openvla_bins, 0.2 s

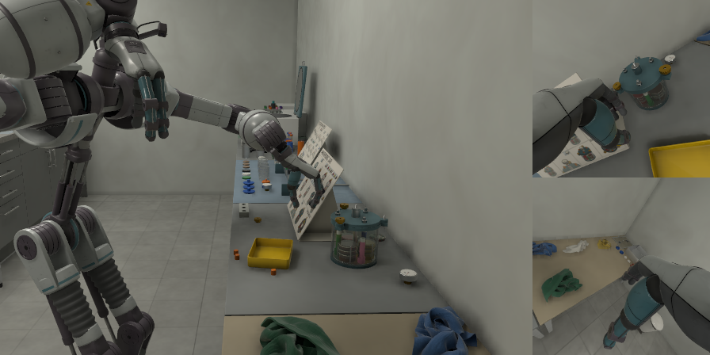R -231 -103 904, -2 97 25, 51 22 -83, 119, tips 21 -14 152, 30 130 154, 6 130 155. L 129 83 1563, -1 97 23, -99 2 -13, 34, tips 21 -31 154, 34 -85 155, 9 -85 154. Base. Camera 1417, 1 -97 -24

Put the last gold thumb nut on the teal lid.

128 128 128 128 128 128 255 128 128 128 128 128 128 128 128 128 108 133 161 128 123 125 72 128 128 128 128 128 128 128 128 128 128 128 128
